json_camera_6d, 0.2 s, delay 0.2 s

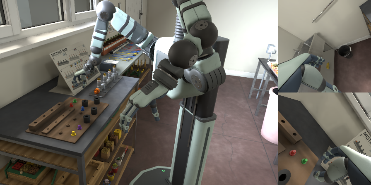R -352 -42 1317, -8 89 44, -95 -20 24, 32, tips 13 17 105, 20 62 105, 5 61 105, -8 34 55. L 4 76 579, -5 90 43, 91 -14 40, 81, tips 13 10 103, 18 -89 104, 3 -89 105, -11 -90 102. Base. Camera 662, 5 -90 -43
{"right": {"position": [-0.352, -0.042, 1.317], "rotation": [-0.304, 0.400, -0.865, -0.949, -0.204, 0.240], "gripper": 0.032, "thumb": [0.013, 0.017, 0.105], "index": [0.020, 0.062, 0.105], "middle": [0.005, 0.061, 0.105], "ring": [-0.008, 0.034, 0.055]}, "left": {"position": [0.004, 0.076, 0.579], "rotation": [-0.420, -0.409, 0.810, 0.906, -0.142, 0.398], "gripper": 0.081, "thumb": [0.013, 0.010, 0.103], "index": [0.018, -0.089, 0.104], "middle": [0.003, -0.089, 0.105], "ring": [-0.011, -0.090, 0.102]}, "base": [0.000, 0.000, 0.000]}

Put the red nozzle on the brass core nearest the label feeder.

{"right": {"position": [-0.390, 0.011, 1.275], "rotation": [-0.333, 0.395, -0.856, -0.939, -0.219, 0.265], "gripper": 0.031, "thumb": [0.013, 0.018, 0.105], "index": [0.020, 0.062, 0.105], "middle": [0.006, 0.061, 0.105], "ring": [-0.008, 0.034, 0.055]}, "left": {"position": [0.004, 0.077, 0.579], "rotation": [-0.420, -0.409, 0.810, 0.906, -0.141, 0.398], "gripper": 0.081, "thumb": [0.013, 0.010, 0.103], "index": [0.018, -0.089, 0.104], "middle": [0.003, -0.089, 0.105], "ring": [-0.011, -0.090, 0.102]}, "base": [0.000, 0.000, 0.000]}
